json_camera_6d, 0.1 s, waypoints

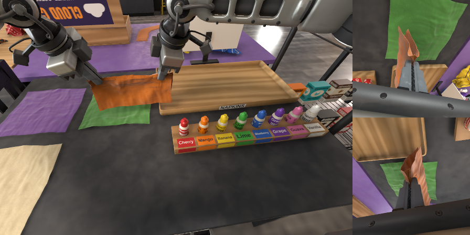R -45 -130 457, -29 42 86, 13 91 -40, 3. L -229 -112 439, 21 38 90, -12 -90 41, 3. Base. Head -8 48. Camera 426, 0 -67 -74
{"right": {"position": [-0.045, -0.130, 0.457], "rotation": [0.947, 0.009, 0.321, 0.128, 0.906, -0.404], "gripper": 0.003}, "left": {"position": [-0.229, -0.112, 0.439], "rotation": [-0.969, 0.199, 0.148, -0.124, -0.905, 0.407], "gripper": 0.003}, "base": [0.000, 0.000, 0.000], "head": [-0.138, 0.837]}

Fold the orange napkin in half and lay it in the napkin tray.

{"right": {"position": [-0.013, -0.157, 0.483], "rotation": [0.945, -0.009, 0.327, 0.124, 0.934, -0.334], "gripper": 0.006}, "left": {"position": [-0.196, -0.139, 0.465], "rotation": [-0.972, 0.179, 0.155, -0.121, -0.937, 0.327], "gripper": 0.006}, "base": [0.000, 0.000, 0.000], "head": [-0.141, 0.835]}
